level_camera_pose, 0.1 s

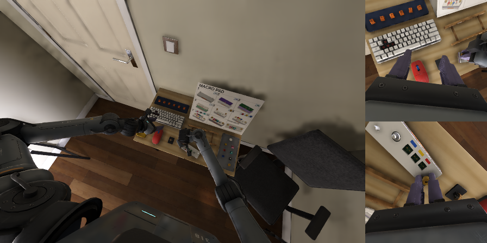R 13 858 164, 0 100 -1, -89 0 -46, 15. L -152 702 259, 45 81 38, 65 0 -76, 60. Base. Camera 902, 0 93 36, 100 0 0
R503714291500600499411500454015 L462675315545581538565500424060 B500500500

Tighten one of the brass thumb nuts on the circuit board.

R503715292500600500400500501000
